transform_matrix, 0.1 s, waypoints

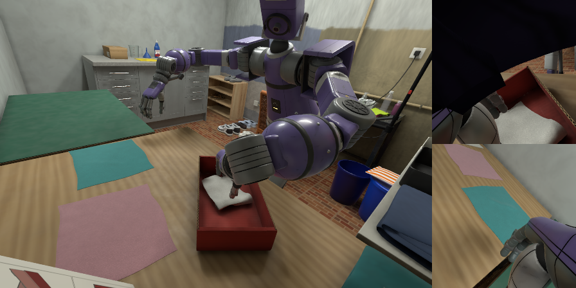R 516 -275 92, -1 0 -100, 89 46 -1, 57, tips 15 11 125, 21 83 125, 4 83 126, -13 83 122. L 512 257 74, -12 -20 -97, 46 86 -23, 56, tips 15 -11 124, 21 -82 125, 4 -82 125, -12 -83 121. Base. Camera 811 562 406, -55 -70 -46, -81 58 8
right matrix: -0.463 0.887 -0.005 0.516 0.887 0.463 -0.004 -0.275 -0.001 -0.007 -1.000 0.092; gripper: 0.057; thumb: 0.015 0.011 0.125; index: 0.021 0.083 0.125; middle: 0.004 0.083 0.126; ring: -0.013 0.083 0.122
left matrix: -0.879 0.461 -0.120 0.512 0.476 0.856 -0.199 0.257 0.011 -0.232 -0.973 0.074; gripper: 0.056; thumb: 0.015 -0.011 0.124; index: 0.021 -0.082 0.125; middle: 0.004 -0.082 0.125; ring: -0.012 -0.083 0.121
base: 0.000 0.000 0.000

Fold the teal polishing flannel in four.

right matrix: -0.462 0.887 -0.006 0.516 0.887 0.462 -0.005 -0.275 -0.001 -0.007 -1.000 0.092; index: 0.021 0.082 0.125; middle: 0.004 0.083 0.125
left matrix: -0.883 0.455 -0.116 0.507 0.470 0.860 -0.200 0.251 0.009 -0.231 -0.973 0.100; index: 0.020 -0.082 0.126; middle: 0.004 -0.082 0.126; ring: -0.012 -0.082 0.121
base: 0.001 0.001 0.000
